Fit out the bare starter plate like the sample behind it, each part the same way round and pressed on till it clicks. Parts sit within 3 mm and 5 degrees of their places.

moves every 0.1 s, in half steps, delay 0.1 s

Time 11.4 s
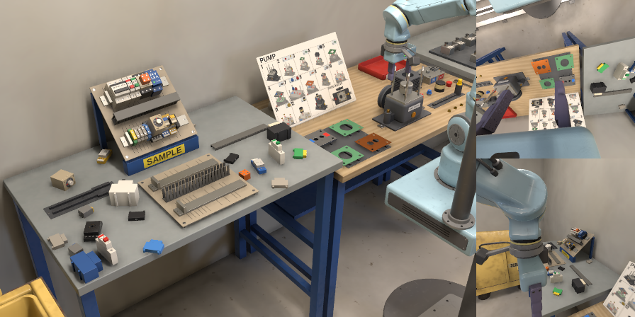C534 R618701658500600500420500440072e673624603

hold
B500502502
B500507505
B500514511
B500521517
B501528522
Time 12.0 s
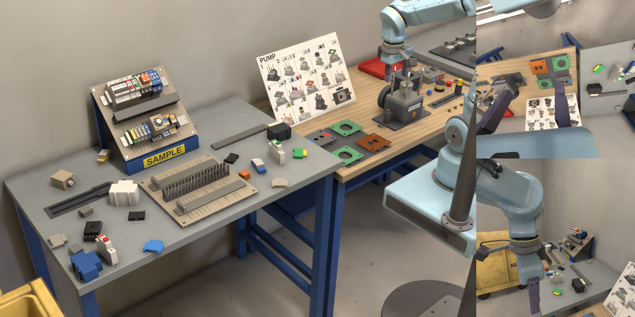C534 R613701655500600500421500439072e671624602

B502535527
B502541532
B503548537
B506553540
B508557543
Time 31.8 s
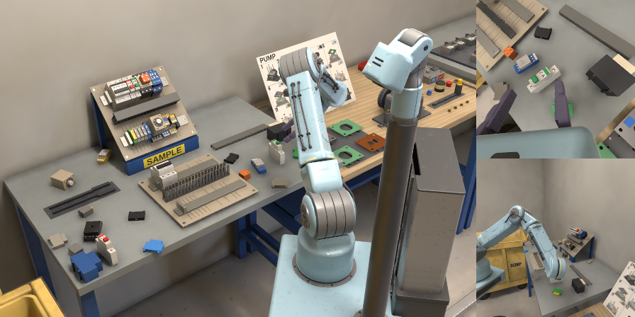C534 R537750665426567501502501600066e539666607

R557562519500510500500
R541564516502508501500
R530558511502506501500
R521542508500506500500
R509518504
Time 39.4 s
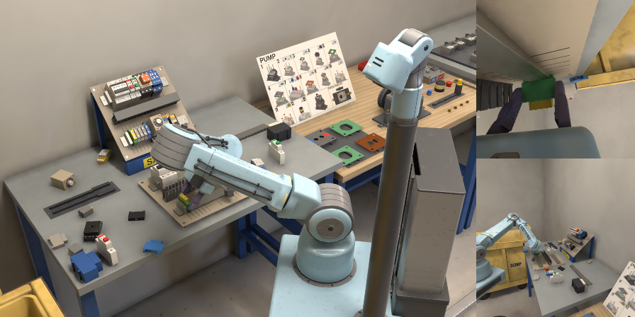C534 R459765582445574461558500419050e459683538

R491536495
R489538494
R491534495
R495518496
R500502500
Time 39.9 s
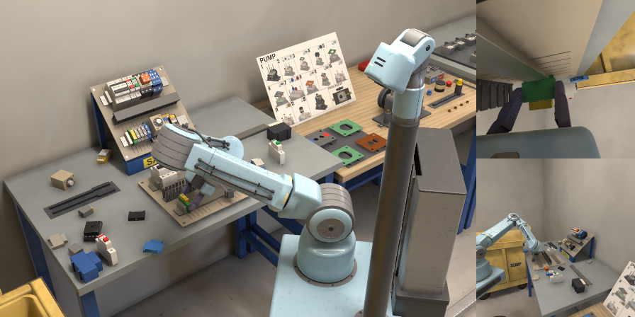C534 R459765582444574462558501419050e459684538

R502500501
hold
hold
R502498501
R502496501
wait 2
R502496501499500497511
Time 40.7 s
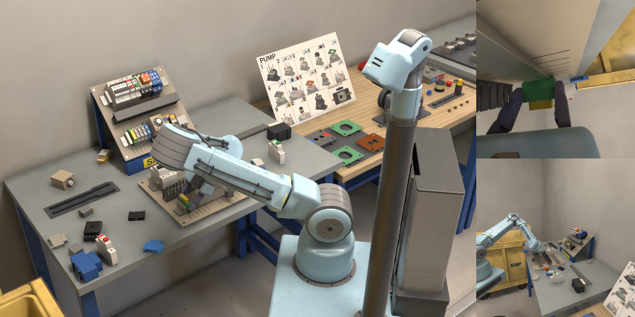C534 R459765582445574461558501419050e459683538

hold
hold
hold
R504490501
R512472502
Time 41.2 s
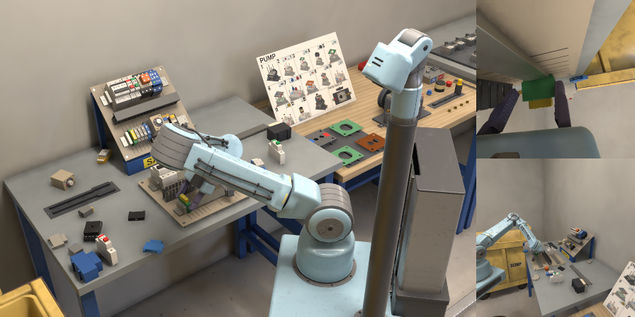C534 R459764582446575461558500419061e459682538

R526456510501496498500
R542448518503490497500
R561456530508484497500
R579472539510476495500
R590484545510470495500
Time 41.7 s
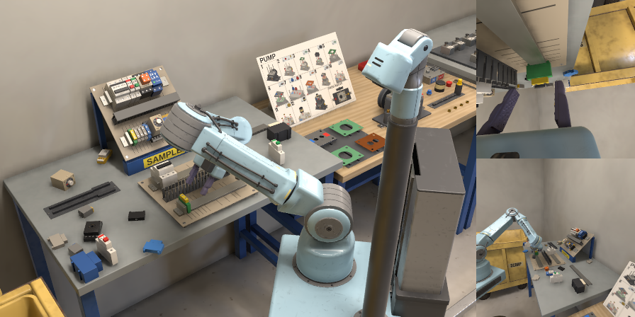C534 R470754587451578460565502424061e466672542

R593492544508468495500
R593496542509466493504
R594500544508466495500
R596502545506466496500
R594502546506466496500
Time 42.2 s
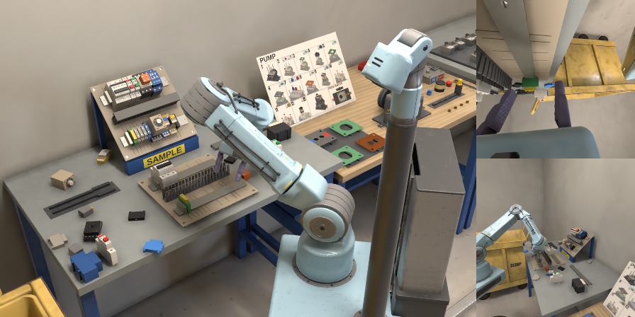C534 R496752599468583454585504448066e477665561

R592504545506466496500
R593506544504466495500
R591512543502468494500
R582522537500470496500
R573536534499474497500
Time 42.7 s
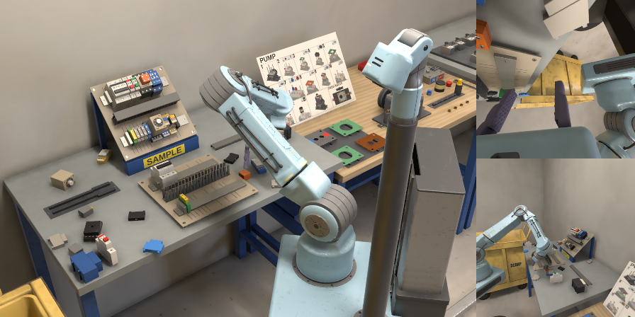C534 R521754612487585449597501477066e488666578

R563546530499478497500
R550548525501482498500
R536544518500486500500
R525532512500490500500
R511514504
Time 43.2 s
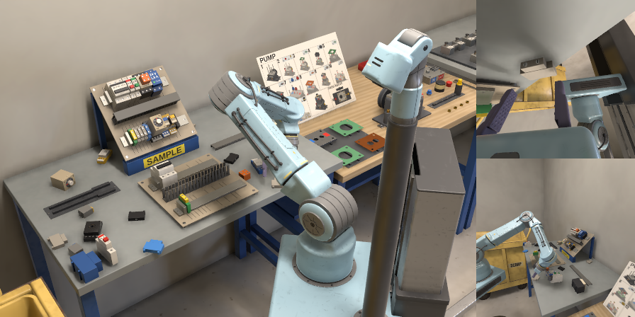C534 R535766619497585447600500495066e493676592

hold
hold
hold
R501510498498498499500
R503520497
